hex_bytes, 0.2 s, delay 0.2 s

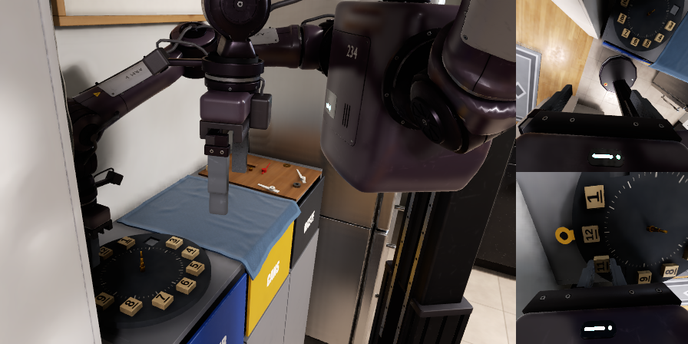R -317 485 636, 0 100 0, 90 0 -43, 27. L -25 211 445, 0 100 0, 15 0 99, 110. Base. Camera 553, 2 40 91, 100 -5 0

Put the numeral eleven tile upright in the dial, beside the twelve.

8007FB867800800800D88800800800800800800000800800800
